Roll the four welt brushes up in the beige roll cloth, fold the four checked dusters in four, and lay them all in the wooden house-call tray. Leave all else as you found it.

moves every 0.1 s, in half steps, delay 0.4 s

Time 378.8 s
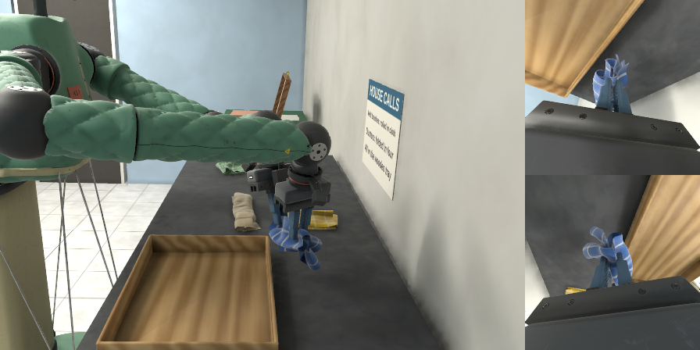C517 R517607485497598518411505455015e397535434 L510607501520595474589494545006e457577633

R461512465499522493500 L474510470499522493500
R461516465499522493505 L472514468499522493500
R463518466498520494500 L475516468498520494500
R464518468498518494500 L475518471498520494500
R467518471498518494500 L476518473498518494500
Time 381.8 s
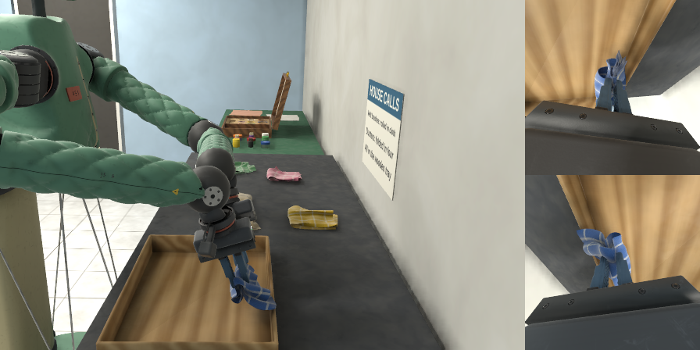C517 R488625463530595512405531497014e355537421 L488624481530588463595469504006e451585627

R473518502500500518500 L473518502499502517500
R479516503500500521500 L479516503499502520500
R484516503498500523500 L483516502498500523500
R493516501499500520500 L494516502499500520500
R501516502499500517500 L501516504499500517500
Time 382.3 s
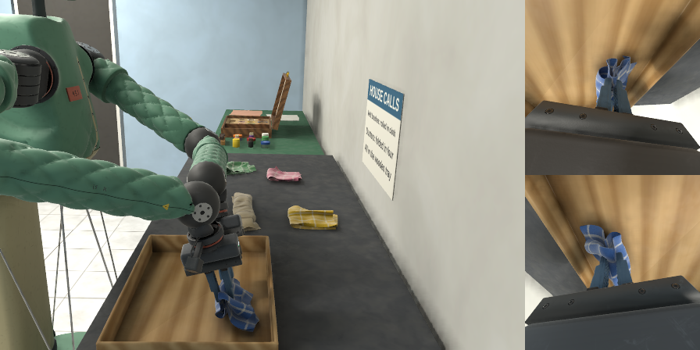C517 R481633463520597512402521497014e355537421 L481632481521591463598479503006e448591626

R507516502498500513500 L507516505499500514500
R511514504498500510500e552506511 L510516502501500510500
R511516501500500506500 L510516502500500506500
R511514501500500503500 L510516502500500503500
R507514502500500503500 L508512503500500503500
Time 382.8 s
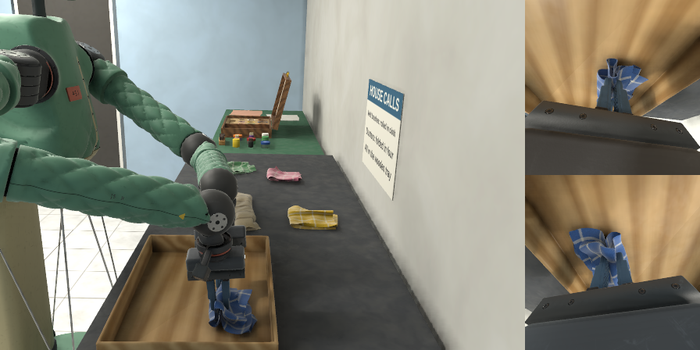C517 R480638463504599511400504497014e363540423 L480637481505592462600496503006e446595625

R504510502 L507510502
R501506502500500500505
hold
hold
hold
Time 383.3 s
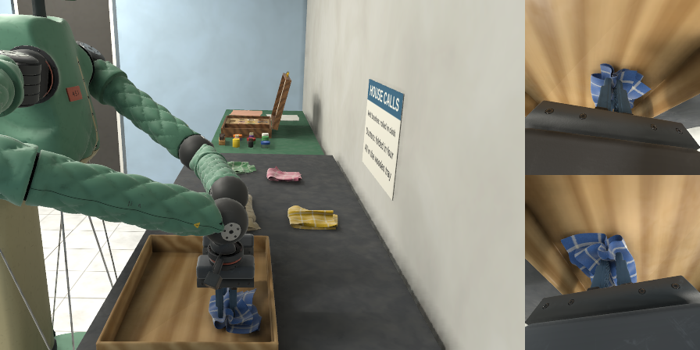C517 R483642463500599511400500497013e369540424 L483641481501593462600500503007e444596623

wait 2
R497504503498500501500 L497500503500500503505
R496504501500500503514 L494500502500500503508
R493504501500500503500 L491500502
R489504502500500500509 L490500501500500500506
R487498503 L490496501
R486496502 L489494502500500500507
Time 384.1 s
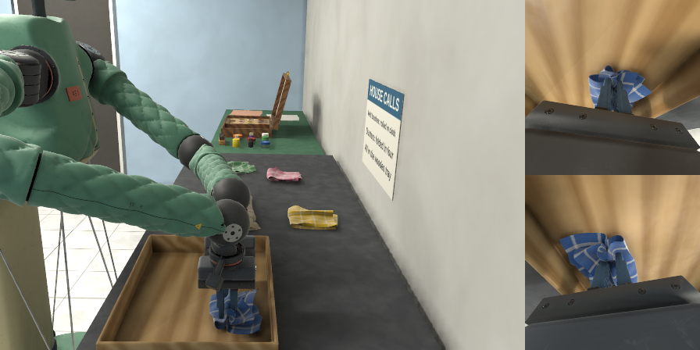C517 R483642463499599511400499497013e370541424 L483642481500593462600501503008e444596623

R489498502 L489496502
R489498502500500500513 L489498502500500500507
R489498502 L491498502
R489498502500500500520 L491496502500500500506
R491498502 L489496502
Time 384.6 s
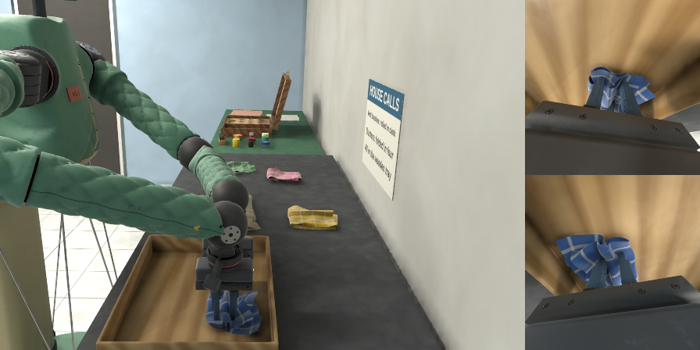C517 R481643463499599511400499497022e368540424 L481642481500593462600501503028e444597623

R491498502500500500506 L489496502500500500507
R489498502 L491498502e497492487
R489498502500500500507 L491496502499500498507
R490498501 L489496502
R491498502500500500507 L489498502500500500506
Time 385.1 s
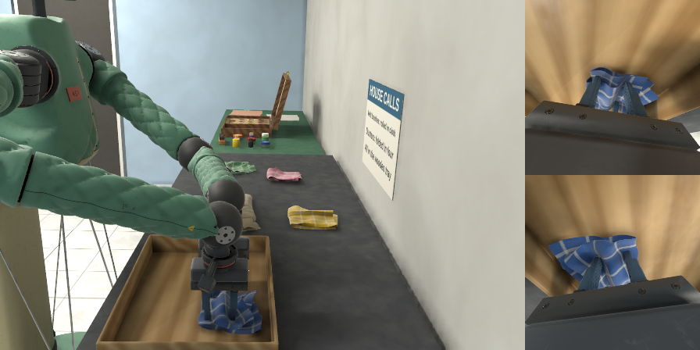C517 R479643463499599511400499497047e366540423 L478642481500593462600502503048e443598624

R490500501 L490498501
R490500501500500500507 L490498501500500500507
R489498502 L489498502
R489498502500500500497 L491496502
R491496502 L494492502
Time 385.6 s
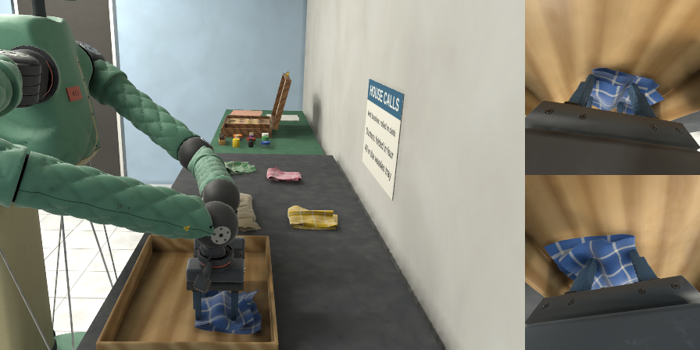C517 R477643463499599511400499497062e364540423 L477643481500593462600501503061e444598624

R496488501 L497486503
R498470501 L497468503
R498450501 L497450503
R497438503499500498500 L497440503
R497438503 L497440503500500497500
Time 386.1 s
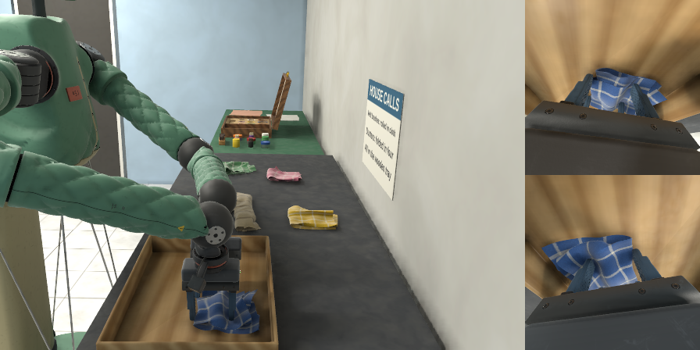C517 R475643463499599511400500497066e362540423 L475642481500593462600501504068e444598625

R497440503500500500505 L498440501
R498446501 L498444501
R500464503500500500500 L498464501
hold
R497496503
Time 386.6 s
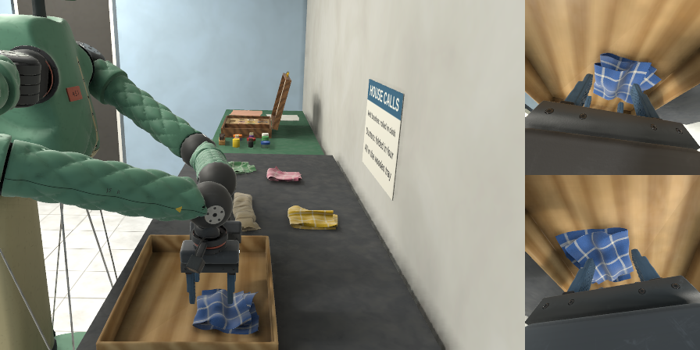C517 R475631463500599511400500497066e358537422 L475630481501593462600500503068e447593625

hold
hold
R497496503500500500503
hold
hold
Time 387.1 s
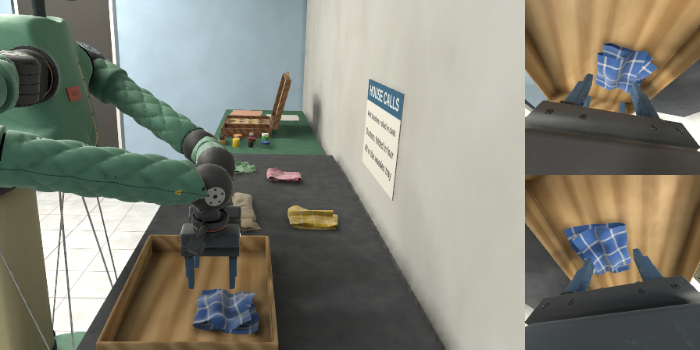C517 R475625462500599511400500497071e357537422 L475624480501593462600500503068e448591624

hold
R498496501500500500503
R497496503500500500494
L498498501
hold
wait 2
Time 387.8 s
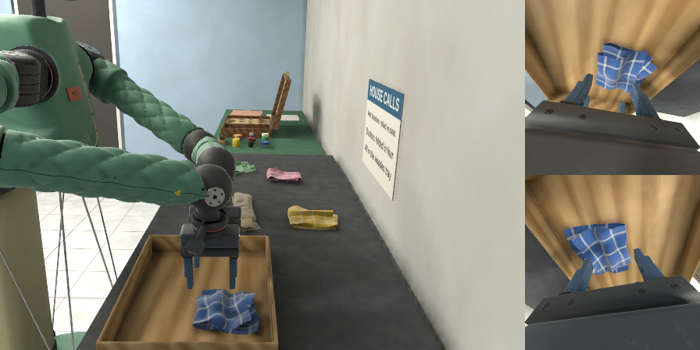C517 R475625462500599511400500497068e357537422 L475624480501593462600500503068e448591624

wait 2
R502512499499500498497 L500512500500500500496
R505530496499500498495 L503530497
R506546495500500500496 L506544495499500498495
R508548493502500499494 L506548495500500497500
R505548496 L503548495500500497495e485506476
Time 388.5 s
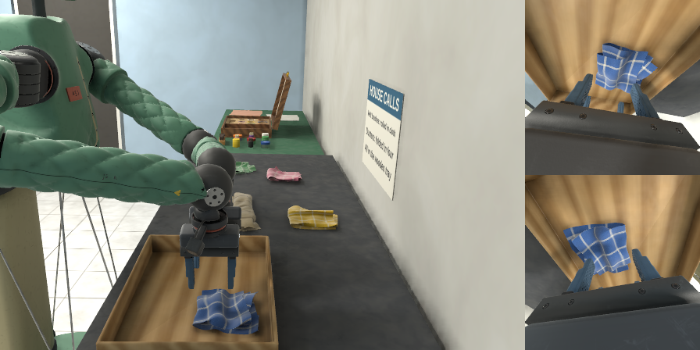C517 R475626462500599511400500497064e358537422 L475625480501593462600500503068e447591624

R503540497 L502542496
R500532500499500498500 L500530500
R498524501 L497526503
R497514503 L497516503
R497510503e522502504 L498510501
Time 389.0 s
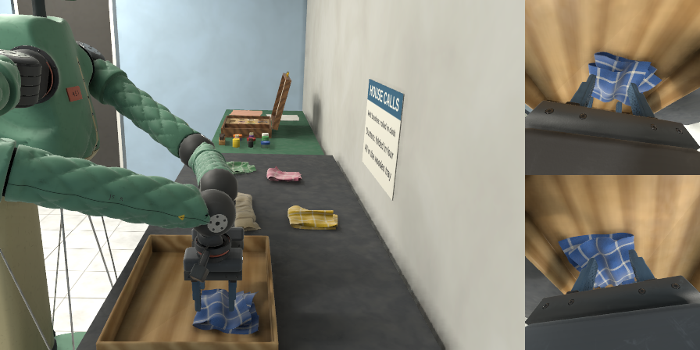C517 R477639461500599511400501497057e362539422 L477638478503593463600499503058e445595622

R498506501 L498504501500500500497
R498500501 L498500501500500500509
hold
hold
hold
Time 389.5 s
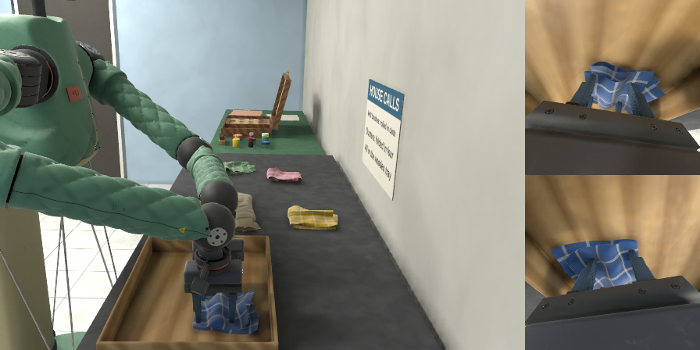C517 R477643461501599511400501497057e363540423 L477643478503593462600499503058e443597622

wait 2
R500500503500500500504 L500498503500500500505
R501500502500500500508 L503498503500500500510
R501500502 L505498503
R501500502500500497508 L505496503500500500505
R501500502 L504496502
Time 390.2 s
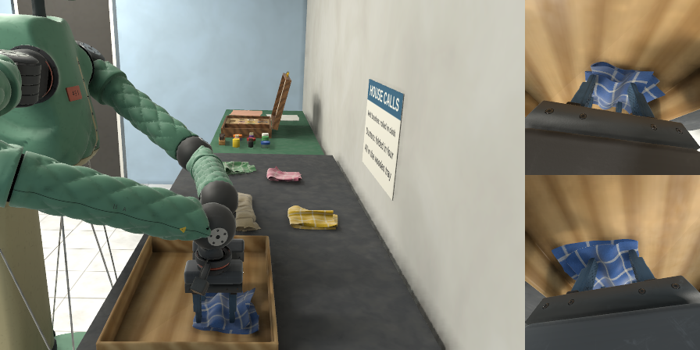C517 R477643461500599511400501497057e364540423 L477643478502593462600499503062e443597622

R501500502500500500504 L504498502500500500505
R503500500 L504498502
R501500502500500500504 L505498503500500500505
R503500503
R503500503499500498504 L503496503500500500506
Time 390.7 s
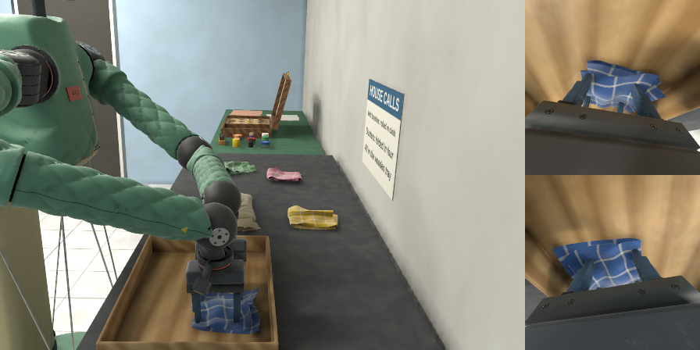C517 R478643461501599511400501497071e365540423 L479643478502593463600499503077e443596621

R503500503 L505496503
R501500502
R501496502 L501494502
R500488503 L500486503
R500468503 L500466503
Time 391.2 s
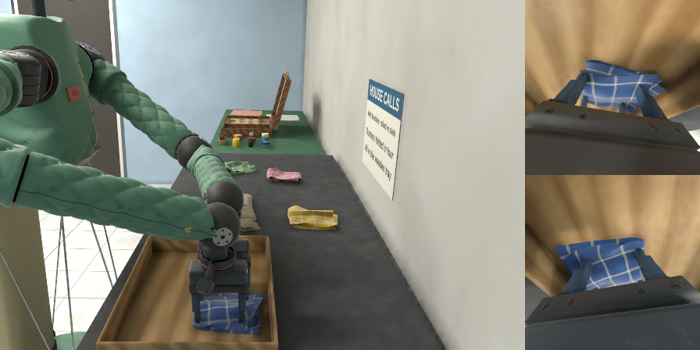C517 R479643461500599511400501497078e366540423 L480643478502593463600499503087e443596621

R497446503 L497446503
R497432503500500500500 L496434501
R496434501 L497432503
R497436503 L497436503e508466482
R500442503501500502500 L498442501
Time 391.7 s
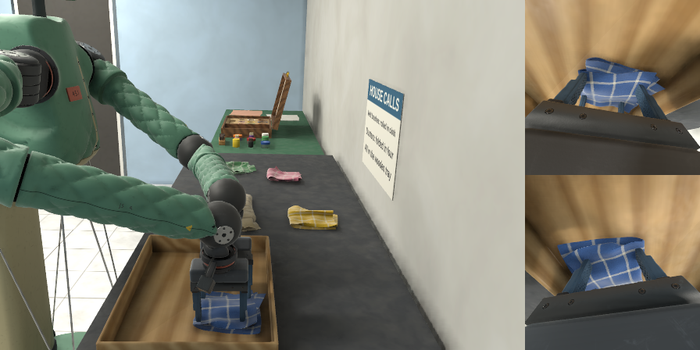C517 R480640461501599511400501497078e364539423 L481639478502593463600499503087e445594621

R500460503 L498460501
R498484501 L498484501
hold
L498496501498500501500
L497496503
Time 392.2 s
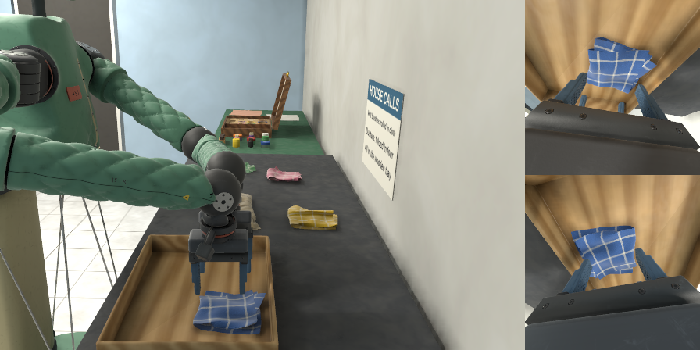C517 R480624461500599511400501497078e361537422 L481623478502593463600499503087e448587621

R498494504500500500503 L497496505500500500495
R500488516 L499488517
R506480529500500500496 L503480531502500499496
R512474545500500500495 L509474547503500500500
R517470556 L513472558501500502495
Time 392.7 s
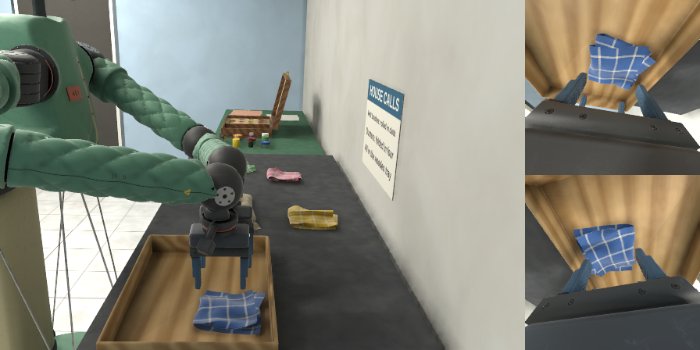C517 R480624460500599511400500497078e361537422 L481623478501593462600500503087e448588622

R520468565503502500500 L515472566501500502500
R522470571503502500495e549498511 L516472573503502500496
R522476574 L517476575
R522482574503500500500 L517484575503500500500
R524492577 L521492579504500502500e515500551
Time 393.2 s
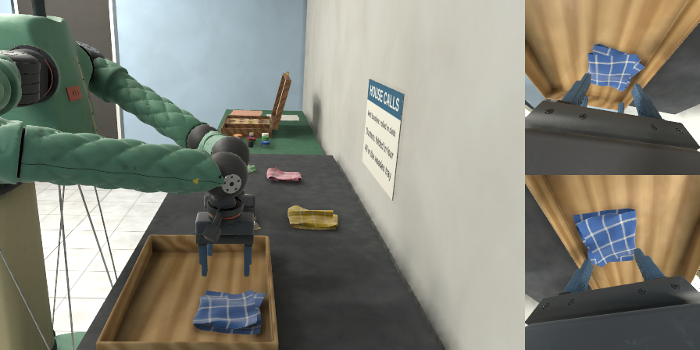C517 R483619470500599511400500497076e367537423 L483618489501593463600500503074e452588632

R526496578503502500500 L523496581e515500553
R529496586 L528498587503502500500
R532496589503502500500 L531498590503502500503
R535498595503500500503e583508534 L533498593
R537498600504500499497e587504539 L537500600503502500500
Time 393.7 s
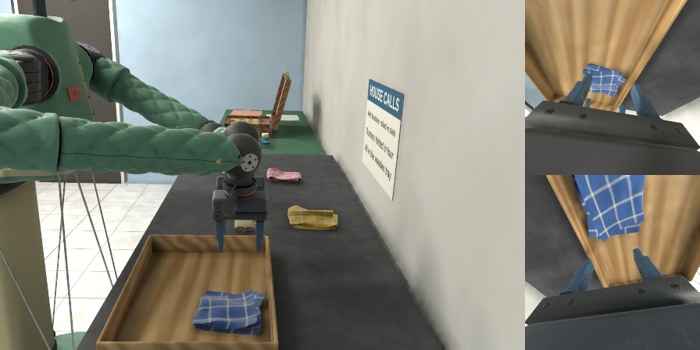C517 R490615489500599514400500498071e380537427 L489614508501594466600500503070e457589649

R540498603 L538500602503502500495
R538500602502502499500 L538500602
R540500603503502500500 L540502603503500500500
R540500603 L542500604503502500497
R538500602502502499500e585512558 L543500601503502500500
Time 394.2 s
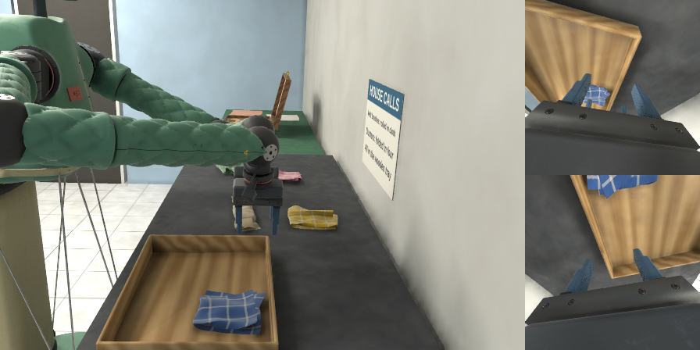C517 R499615513500599516400500499068e398538435 L498615533500595468600500501073e460590670

R540500603503502497500e588508564 L541502602503502500500
R540500598504502499503 L539500596503502500500e499490557
R536502593 L539502593e498488552
R534500587 L538500586503500500500
R531504582502500499495 L534506582503500500500
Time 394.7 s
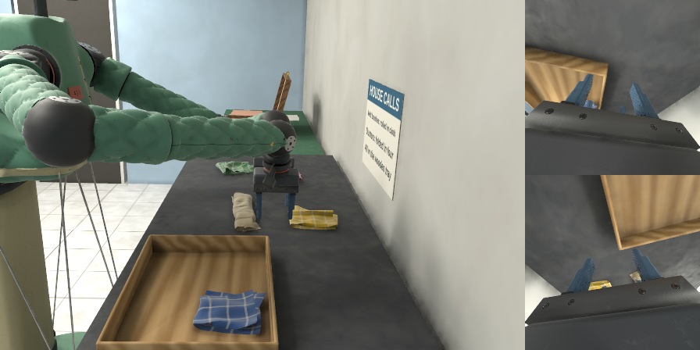C517 R510616540500598518400500501068e419540448 L510616559500595470600500500067e459590691

R531506579504502499500 L531508579503502500500
R533512577 L531512579503502500500
R533518577 L533518577
R534524579502500499500e559522574 L534526579503500500500
R533532577502502499500 L533532577504502499500
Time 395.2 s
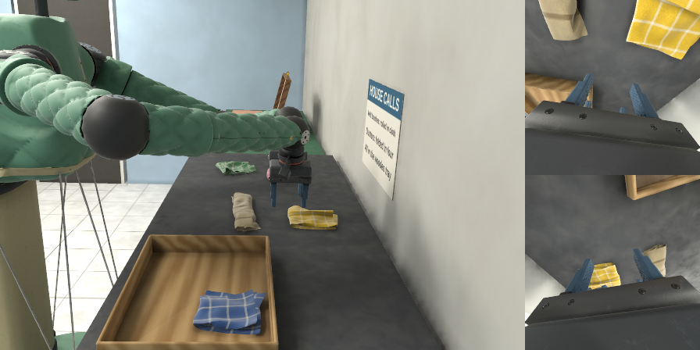C517 R520618563500598520400500501066e435543462 L520617582499596472600500499067e457588706

R530534572502502499500 L530534572e491500523
R525534563504502499500 L527534561
R520538554 L522538555502500499500
R514540538 L514540538
R510536526 L510536526
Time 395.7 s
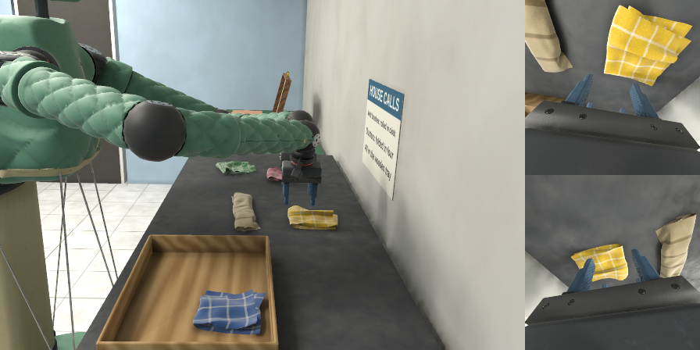C517 R529625583500598522400500503066e447548478 L529625602499597474600500497067e454589717

R504534510 L503536513
R500532503 L500534506
R498532501 L497532500
R497530503 L497528500
R497524503 L498526501
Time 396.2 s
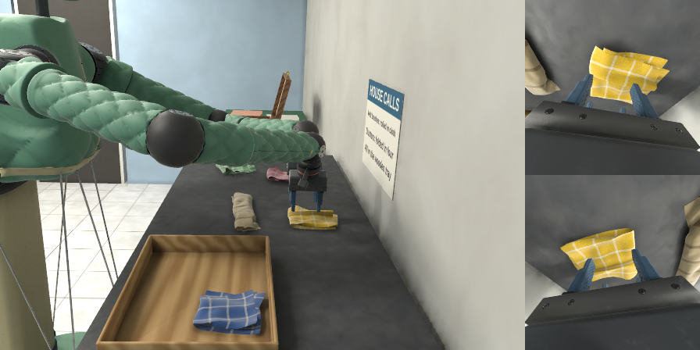C517 R534635593500597524400500503066e452554487 L534635612499597475600500497067e451591721

R497520500 L498522501500500500497
R497516500e507512518 L497516503
R497512500 L497510503
L497506503500500500496
L498506501501500502500
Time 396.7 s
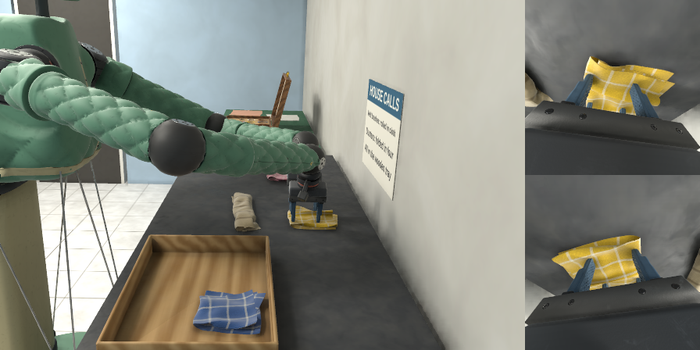C517 R534643593501597524400500503066e452559488 L534643613499597475600500497067e449595720

L498506501501500502503
hold
R498506501
hold
hold
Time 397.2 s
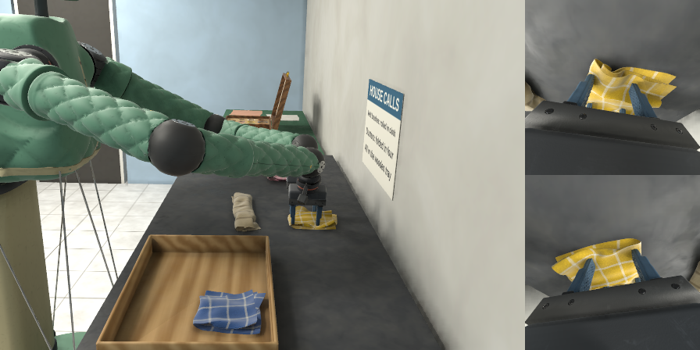C517 R534645593500597524400500503066e452558489 L534645613500597476600499497063e449595720

R500492500499502498500 L501490502500502503500
R503480500499504498500 L506480500500504503500
R508482501502504499500 L511482501500504503500
R510488502502504499500 L511490501500504500500
R504502502 L506500500
R498508501 L500508500
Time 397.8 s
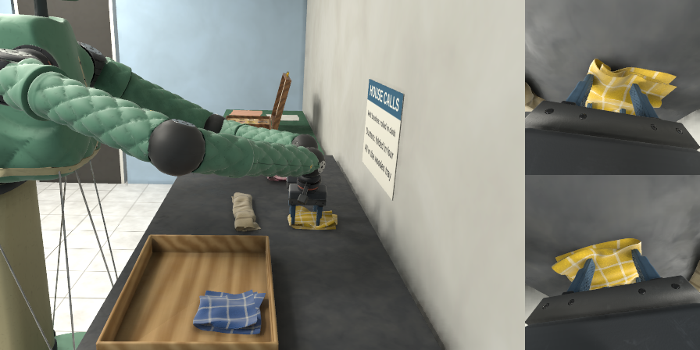C517 R535644593501597523400500504066e452558489 L535644613499597476600500496066e450594720

R497512500 L497512503
R498510501 L497512503
R498508501 L498508501
L498506501
R498506501
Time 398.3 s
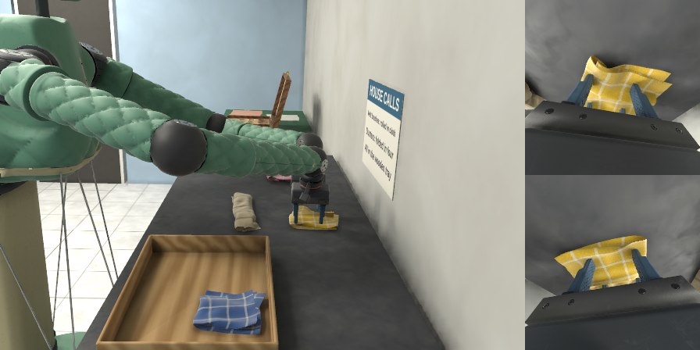C517 R536644593501597524400500506066e452559489 L537644613498597476600500494066e450594718

hold
hold
R501506502499502498495 L498506501500500503495
R504506502 L501506502
R504506502499500498495 L504506502
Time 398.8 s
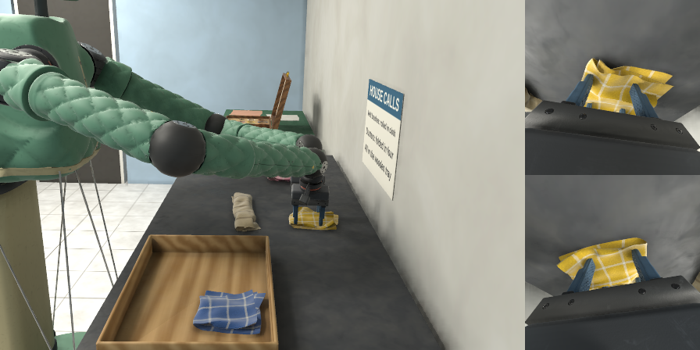C517 R536645593501597524400500506067e452559490 L537645612499597476600499494066e450594718

R504506502 L504506502501500502495
R504506502500500500495 L504506502
R504506502 L504506502501500502495
R503506500500500500495 L504506502
R503506500 L504506502498500501495
R504506502500500500495 L504506502
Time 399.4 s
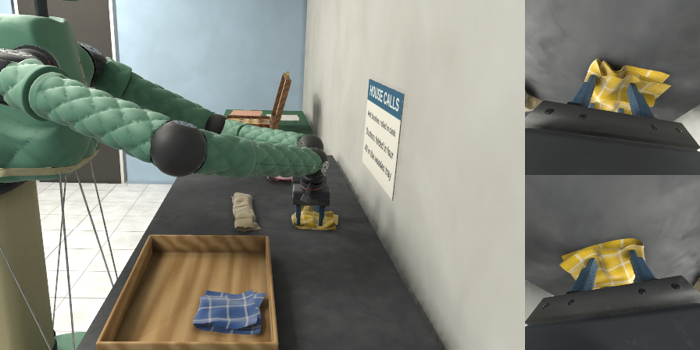C517 R538645593502597523400500507053e453559491 L538645612499597476600500494055e451594717

R504506502 L503506503501500502495
R504506502500500500495 L504506502501500502500
R506506500 L504506502501500502495
R504506499499500498495 L504506502
R503506500 L503506503500500500495
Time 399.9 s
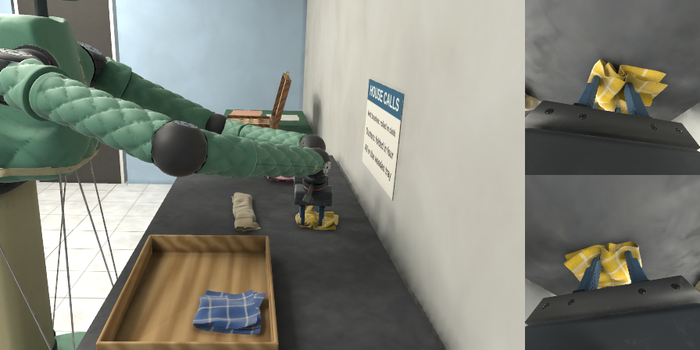C517 R539645593501597524400500507043e453559491 L540645612499597475600500494041e451594716

R503506500500500500495 L504506502
R506506500 L504506502498500501495
R506506500500500500495 L504506502
R506506500 L504506502501500502495
R504506499499500498495 L504506502
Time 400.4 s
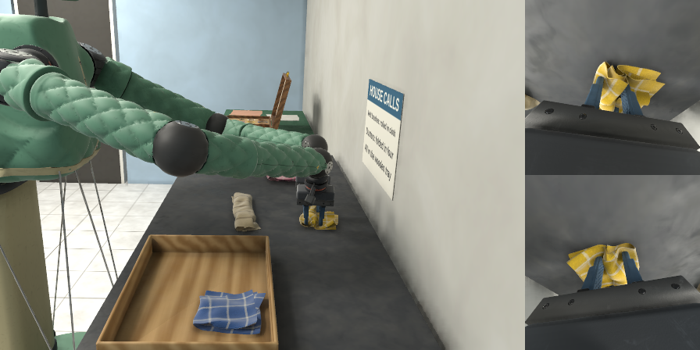C517 R541645593502597524400500507029e454560492 L541645612499597476600500493031e452593715

R504506499 L504506502500498500495
R504506499500500500495e510504521 L504506502
R503506500e510506521 L504506502500500500495
R503506500500500500495 L503506503
L500506503500500500495
